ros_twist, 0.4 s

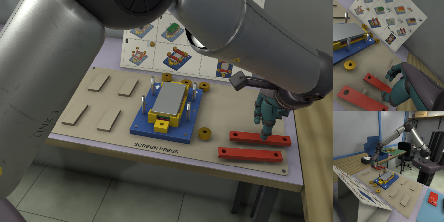R 636 -125 49, 0 0 -100, 81 59 0, 36, tips 15 22 124, 24 72 125, 6 72 125, -10 40 66, -22 39 60. Camera 105 -317 503, 58 53 -62, 68 -73 2

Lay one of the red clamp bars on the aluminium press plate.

twist: {linear: {x: -0.001, y: 0.000, z: -0.052}, angular: {x: 0.00, y: 0.00, z: 0.00}}
gripper: {position: 0.036}
thumb: {thumb_x: 0.000, thumb_y: 0.000, thumb_z: 0.000}
index: {index_x: 0.000, index_y: 0.000, index_z: 0.000}
middle: {middle_x: 0.000, middle_y: 0.000, middle_z: 0.000}
ring: {ring_x: 0.000, ring_y: 0.000, ring_z: 0.000}
little: {little_x: 0.000, little_y: 0.000, little_z: 0.000}
